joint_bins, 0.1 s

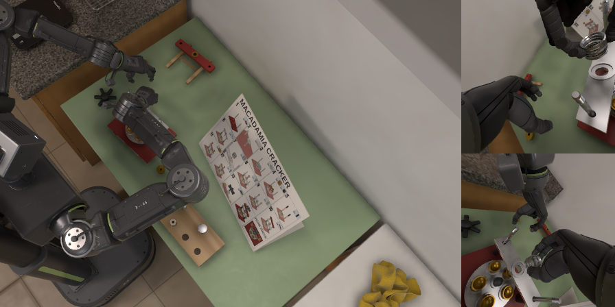R joints 106 21 -100 115 66 -66 73, 460 51 160, 0 -1 -100, 88 48 -1, 19, tips 13 22 104, 20 54 105, 5 54 105, -8 35 48, -18 34 43. L joints 115 51 -124 116 71 -41 47, 520 154 115, 0 0 -100, -88 48 0, 48, tips 12 -9 105, 20 -70 106, 5 -69 105, -8 -33 55, -18 -33 50. Torso joints 646. Base. Camera 186 -569 1550, 25 21 -94, 74 -67 4

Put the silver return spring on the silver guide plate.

126 128 127 128 125 128 129 13 128 128 128 128 128 128 128 128 128 128 128 128 128 128 128 128 128 128 128 128 128 128 153 128 128 128 128 128 128 128 128 128 128 128 128 128 128 128 128 128 128 128
